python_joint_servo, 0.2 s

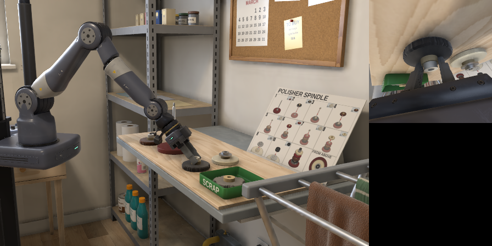R joints 4 54 79 -1 7 1, 709 -46 886, 65 -5 -76, 7 100 0, 34. Torso joints 511. Base. Camera 950 -1282 1277, -22 95 -21, 97 22 0
arm.servo_j([0.070, 0.940, 1.373, -0.021, 0.116, 0.020])
arm.gripper.move(0.034)
torso.move(0.511)
base.move(0.000, 0.000, 0.000)

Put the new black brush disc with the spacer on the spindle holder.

arm.servo_j([0.068, 0.924, 1.377, -0.027, 0.127, 0.028])
arm.gripper.move(0.025)
